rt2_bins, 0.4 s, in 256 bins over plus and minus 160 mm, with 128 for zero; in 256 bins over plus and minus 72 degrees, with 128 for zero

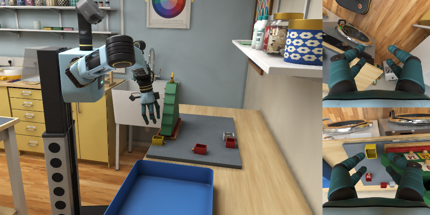R 370 -159 1008, 21 -6 -97, 32 95 1, 47, tips 18 -32 131, 19 32 131, -19 31 131, -19 -32 131. L 302 399 1081, -1 0 -100, -30 95 0, 50, tips 19 33 131, 19 -33 131, -19 -33 131, -19 33 131. Base. Camera 313 -1292 1417, 8 95 -30, 100 -8 2

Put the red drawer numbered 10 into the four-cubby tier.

0 195 84 118 128 127 123 147 128 128 128 128 128 128 128 128 128 128 128 128 128 128 128 128 128 128 144 128 128 128 128 128 128 128 128 128 128 128 128 128 128 128
